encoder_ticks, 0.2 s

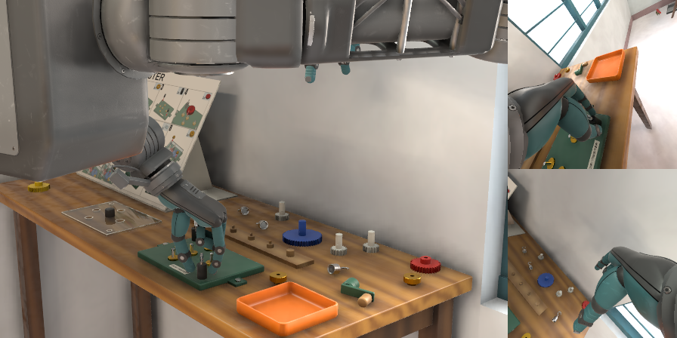R joints 88 47 -74 120 -119 91 -111, 514 -130 1134, 0 0 -100, 100 0 0, 72, tips 15 -12 123, 15 105 124, 6 43 74, -9 40 66. L joints 62 42 -100 123 38 -44 27, 348 2 835, 3 -1 -100, -38 92 -2, 12, tips 15 -28 124, 16 -64 126, 7 -45 63, -10 -43 56. Torso joints 370. Base. Camera -546 -700 1278, 80 54 -24, 56 -83 -1
3054,2578,1205,3410,696,3085,787,72,15,-12,123,15,105,124,6,43,74,-9,40,66,2752,2529,911,3447,2482,1550,2360,12,15,-28,124,16,-64,126,7,-45,63,-10,-43,56,370,0,0,2048

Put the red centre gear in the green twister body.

3054,2578,1205,3410,696,3085,787,72,15,-12,123,15,106,124,6,44,74,-9,40,66,2752,2529,911,3447,2482,1550,2360,14,15,-26,124,15,-67,126,7,-44,68,-10,-42,60,370,0,0,2048
